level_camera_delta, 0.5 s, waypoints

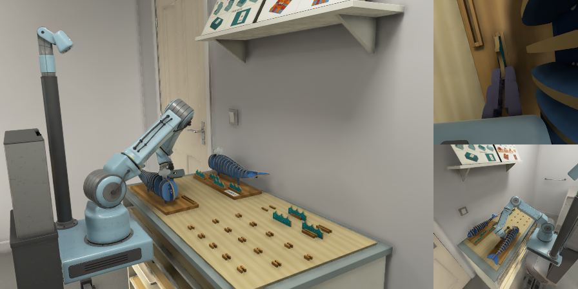R -221 507 1555, 23 87 -44, -85 -5 -53, 5. Base. Camera 1362, 0 19 98, 100 2 0

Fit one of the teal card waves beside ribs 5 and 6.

R498501503501500500515 B500500500
